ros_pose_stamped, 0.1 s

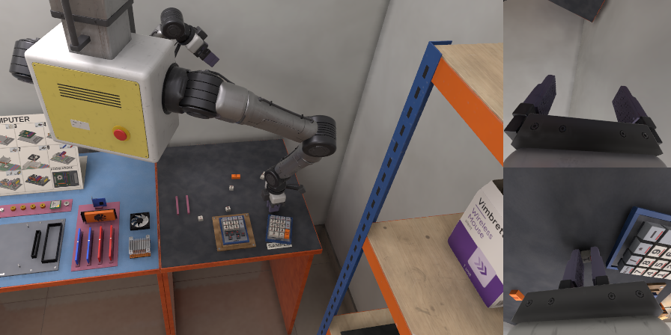R 270 -436 20, 0 0 -100, -88 -48 0, 15. L 456 -118 517, 42 -53 -74, 78 62 -1, 94. Base. Camera -838 -524 1298, 71 12 -70, 23 -97 7
right_pose: {position: {x: 0.2702, y: -0.4361, z: 0.0202}, orientation: {x: 0.861, y: -0.509, z: 0.000, w: 0.000}}
right_gripper: {position: 0.0154}
left_pose: {position: {x: 0.4559, y: -0.1177, z: 0.5168}, orientation: {x: 0.403, y: 0.840, z: -0.161, w: 0.325}}
left_gripper: {position: 0.0940}
base: {forward: 0.0000, left: 0.0000, turn_left: 0.000}

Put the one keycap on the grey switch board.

right_pose: {position: {x: 0.2702, y: -0.4361, z: 0.0312}, orientation: {x: 0.861, y: -0.509, z: 0.000, w: 0.000}}
right_gripper: {position: 0.0105}
left_pose: {position: {x: 0.4559, y: -0.1178, z: 0.5168}, orientation: {x: 0.403, y: 0.840, z: -0.161, w: 0.325}}
base: {forward: 0.0000, left: 0.0002, turn_left: 0.000}
